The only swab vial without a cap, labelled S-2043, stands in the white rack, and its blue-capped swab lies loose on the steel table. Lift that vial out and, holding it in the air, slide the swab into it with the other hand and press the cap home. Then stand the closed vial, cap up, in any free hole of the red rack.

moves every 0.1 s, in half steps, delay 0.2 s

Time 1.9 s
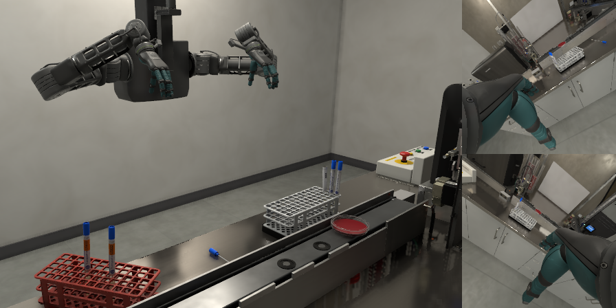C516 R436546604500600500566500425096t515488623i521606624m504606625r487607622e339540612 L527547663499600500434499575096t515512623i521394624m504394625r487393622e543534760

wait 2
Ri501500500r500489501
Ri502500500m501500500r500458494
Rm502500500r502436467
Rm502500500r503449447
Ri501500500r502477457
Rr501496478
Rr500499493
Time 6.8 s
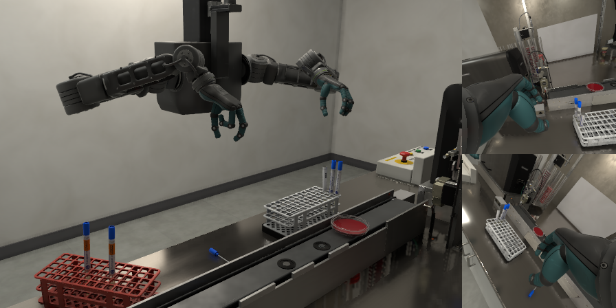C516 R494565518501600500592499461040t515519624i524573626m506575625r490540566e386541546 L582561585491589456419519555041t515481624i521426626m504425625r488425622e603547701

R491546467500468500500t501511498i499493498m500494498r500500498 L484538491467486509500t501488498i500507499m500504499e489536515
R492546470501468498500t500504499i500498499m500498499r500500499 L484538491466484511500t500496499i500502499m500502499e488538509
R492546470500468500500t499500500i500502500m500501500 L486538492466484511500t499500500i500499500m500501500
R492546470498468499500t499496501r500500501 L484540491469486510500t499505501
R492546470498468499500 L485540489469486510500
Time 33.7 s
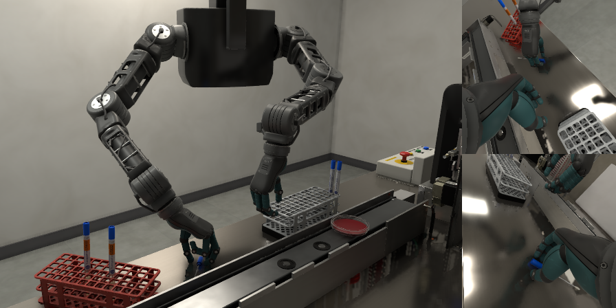C516 R477632477502600500599498484027t516526625i524568625m506568626r490540566e406554549 L522603493536588531567453558028t515475624i521432626m504432626r488432622e567533567

Rt499498500 L502498501
hold
hold
hold
L509500505497492501500t500497501i500502500m500502500r500502500
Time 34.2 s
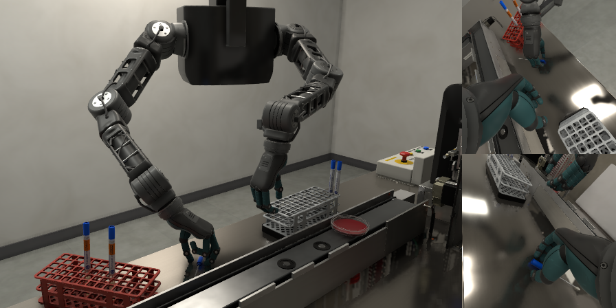C516 R477633477502600500599498484028t515525624i524568625m506568626r490540566e407553549 L522601493536588531567453558028t515475624i521432626m504432626r488432622e567532567

Rt499499501 L517500510494482499500t500498500i500503499m500502499
L528502516490474497500i500502500
Rt500499501 L531502518489468496500t500499500
L535502520489466496500
L535502520488464498500
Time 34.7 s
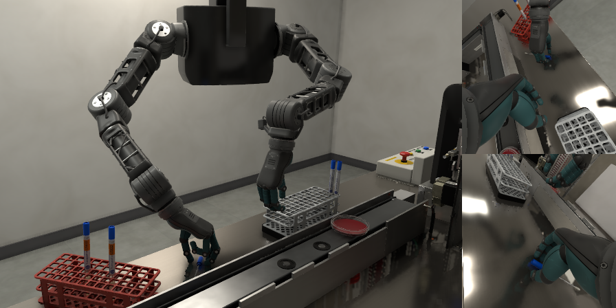C516 R477632477502600500599498484028t515525624i524568625m506568626r490540566e407553549 L527601495532590531554456572023t515473624i521434625m504434625r488433622e578534570

L535502520488464498500
L537502521489464496500
L537502521489464496500
L535502520489464496500
Rt500498500 L536500518489466496500
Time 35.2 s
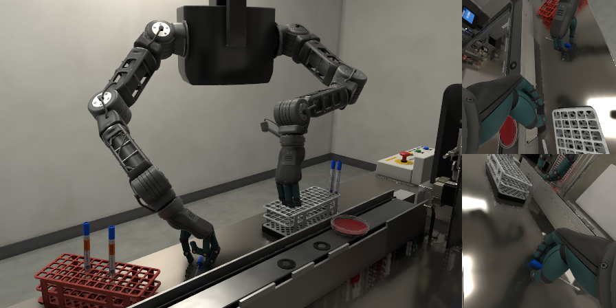C516 R477632477502600500599498484028t515525625i524568625m506568626r490540566e407553549 L536602500525592530529464589023t515472624i521434626m504434625r488434622e588536575

L536500518488466498500e534500521
L537502521486464497500
L537502521487464495500
L534504521489464496500
L535502520489464496500
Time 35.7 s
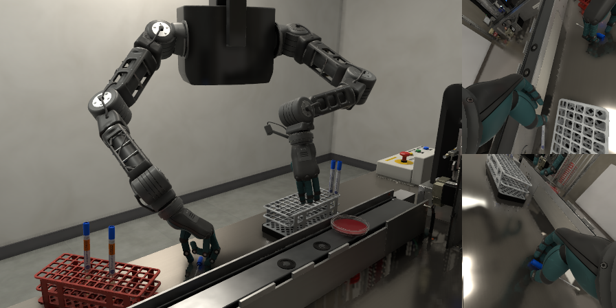C516 R477632477502600500599497484028t515525624i524568625m506568626r490540566e407553549 L545602505519595525497475597023t515472624i521434626m504434625r488434622e598537582

L535502520489464496500
L535502520488466498500
Rt500498501 L535502520488466498500
L537502521489464496500
L534502521489464496500e511504513
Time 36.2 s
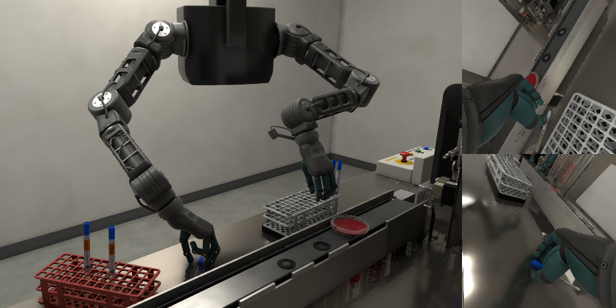C516 R477632477502600500599497484028t515525624i524568625m506568626r490540566e407553549 L554603510514597520465486593023t515472624i521434626m504434625r488434622e603540588

L534502521489464496500
L534502521487464495500
L534504521489464496500
L535504520489466496500
L535506520489466496500
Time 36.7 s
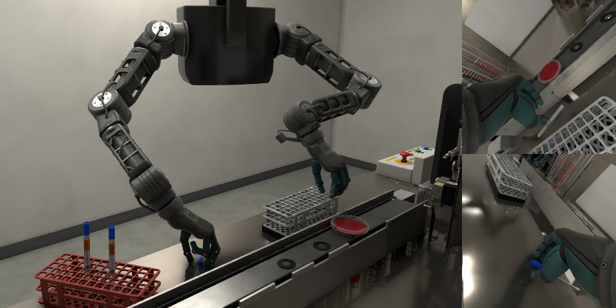C516 R477632477502600500599498484028t515525625i524568625m506568626r490540566e407553549 L565603515512599512433499574023t515472624i521434626m504434625r488434622e607543593

L534516521487464495500
L534532521489466496500
L530548519490470497500e495518513
Rt500498500 L525556516490474497500e490520510
L518556513492478498500e488522509
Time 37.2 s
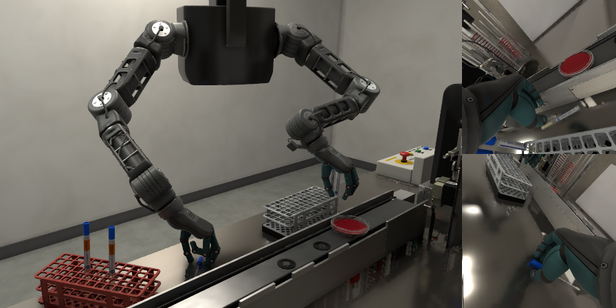C516 R477632477502600500599498484028t515525625i524568625m506568626r490540566e407553549 L573608520513599505415508552023t515472624i521434626m504434625r488434622e607546597

L514548512494482499500e489520508
L509528508497490498500
hold
hold
hold
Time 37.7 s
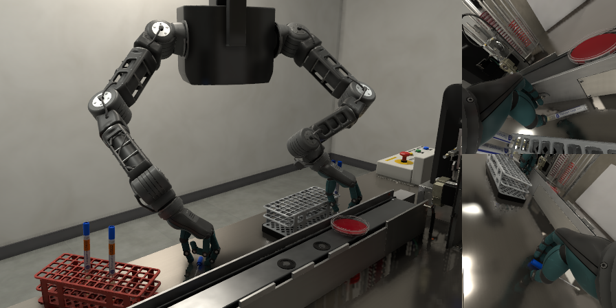C516 R477632477502600500599498484028t515525624i524568625m506568626r490540566e407552549 L577620523514599502408512538023t515472624i521434626m504434625r488434622e605551599

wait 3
L497500501
hold
hold
L502500501
L502502501500498500500
L507512504501494498500
L513524505502492497500
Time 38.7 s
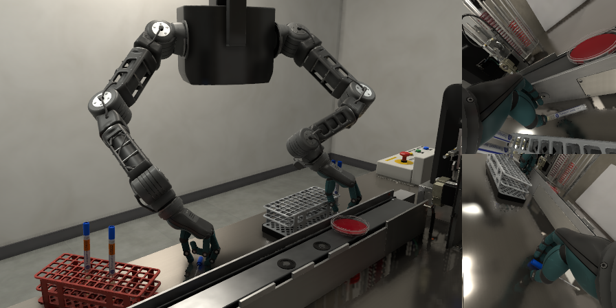C516 R477632477502600500599498484028t515525624i524568625m506568626r490540566e407552549 L577619522514599502408512538023t515472624i521434626m504434625r488434622e604551599

L511532504502494497500
L506534501
L502532501
L502528501
Rt499498500 L499524502
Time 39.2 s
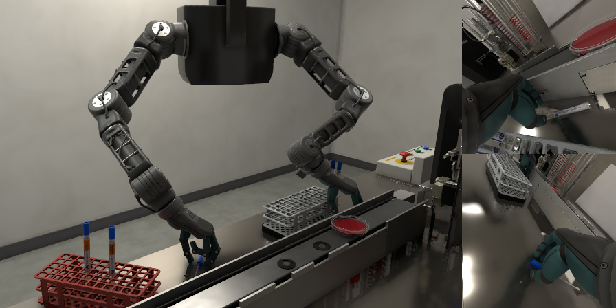C516 R477632477502600500599498484028t515525624i524568625m506568626r490540566e407552549 L579625523516599504407514534023t515472624i521434626m504434625r488434622e602553599

L499520502
L500516500
L500512500
Rt500498500 L500508500
L500506500
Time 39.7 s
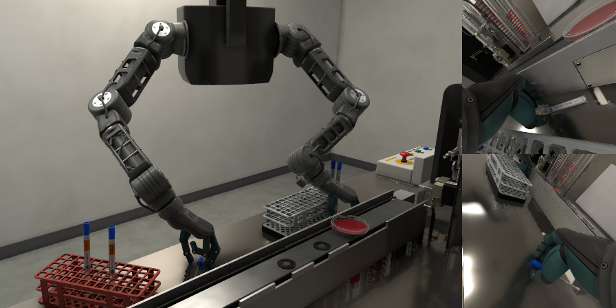C516 R477632477502600500599498484028t515525624i524568625m506568626r490540566e407552549 L579632523516599503407514534023t515472624i521434626m504434625r488434622e600556599

hold
Rt500498501
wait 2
L501504503499506506500t501495500i500506500m500504500r500506500
L501504503497514514500
L503504504497516517500i500506500m500504500r500506500e532486520
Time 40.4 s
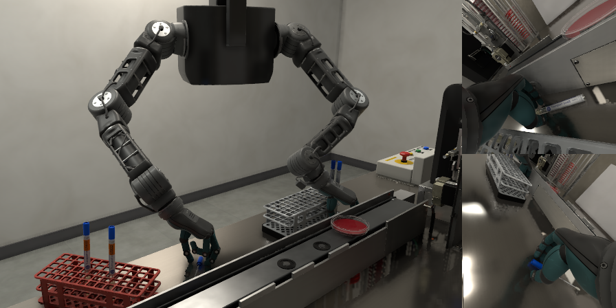C516 R477632477502600500599498484028t515525624i524568625m506568626r490540566e407552549 L579633523515599503407513534022t514472624i521434626m504434625r488434622e599556599

L501504503498514515500t501496500i500506500m500504500r500506500
L499502502500508509500t500496500i500506500m500504500r500506500
L499502502t500501500i500506499m500504500r500500499
Li500506499m500504500r500499499
Li500501499m500505500
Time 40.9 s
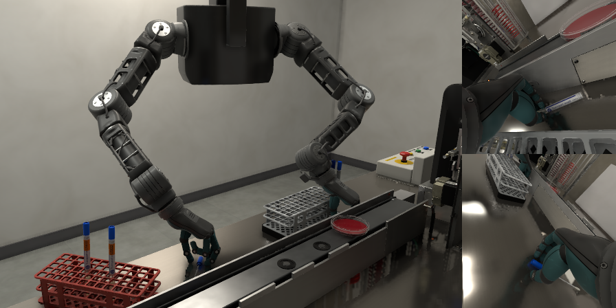C516 R477632477502600500599498484029t515525624i524568625m506568626r490540566e407552549 L579633523504600501410503544009t515467625i521444626m504441625r487442622e606554603

Lt500493498i500502499m500499500r500501500
Lt501487497i500504498m500499499r500501500
Lt501484496i500506498m500500499
Li499507498m500503499r500502499
Lt502488497
